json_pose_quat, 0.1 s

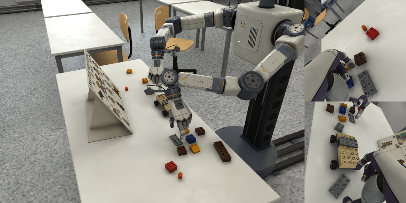R 587 -82 834, -5 3 -100, 52 86 0, 44, tips 15 6 120, 15 87 121, 6 43 74, -10 40 66, -22 39 59. L 674 261 809, 0 0 -100, 1 -100 0, 44, tips 15 -6 121, 15 -87 121, 6 -44 74, -10 -40 66, -21 -39 59. Base. Camera 1066 959 1455, -32 -78 -53, -92 39 -2
{"right": {"position": [0.587, -0.082, 0.834], "rotation": [0.027, -0.269, -0.963, -0.008], "gripper": 0.044, "thumb": [0.015, 0.006, 0.120], "index": [0.015, 0.087, 0.121], "middle": [0.006, 0.043, 0.074], "ring": [-0.010, 0.040, 0.066], "little": [-0.022, 0.039, 0.059]}, "left": {"position": [0.674, 0.261, 0.809], "rotation": [0.000, 1.000, 0.006, 0.001], "gripper": 0.044, "thumb": [0.015, -0.006, 0.121], "index": [0.015, -0.087, 0.121], "middle": [0.006, -0.044, 0.074], "ring": [-0.010, -0.040, 0.066], "little": [-0.021, -0.039, 0.059]}, "base": [0.000, 0.000, 0.000]}

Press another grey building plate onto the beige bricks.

{"right": {"position": [0.591, -0.084, 0.825], "rotation": [0.036, -0.368, -0.929, -0.014], "little": [-0.021, 0.039, 0.059]}}
